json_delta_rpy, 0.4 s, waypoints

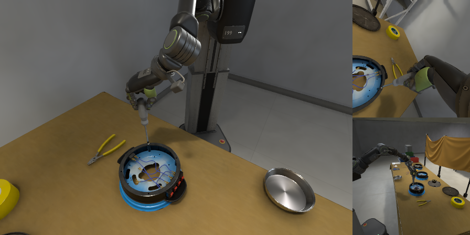R 483 -451 264, -14 0 -99, -28 -96 4, 18, tips 18 32 113, 25 65 113, 9 66 114, -12 41 61, -26 46 51. Camera 909 -435 579, -73 16 -66, 20 98 2

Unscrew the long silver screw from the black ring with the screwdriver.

{"arm": {"position": {"x": -2.6, "y": 0.6, "z": -0.2}, "rotation": {"roll": 0.1, "pitch": 0.1, "yaw": -13.6}, "grip": 0.03, "thumb": {"thumb_x": 4.8, "thumb_y": 38.5, "thumb_z": -20.8}, "index": {"index_x": -2.2, "index_y": -19.1, "index_z": -5.8}, "middle": {"middle_x": -3.4, "middle_y": -19.5, "middle_z": -7.9}, "ring": {"ring_x": -0.1, "ring_y": 0.5, "ring_z": -0.2}, "little": {"little_x": 0.1, "little_y": 0.0, "little_z": -0.1}}}
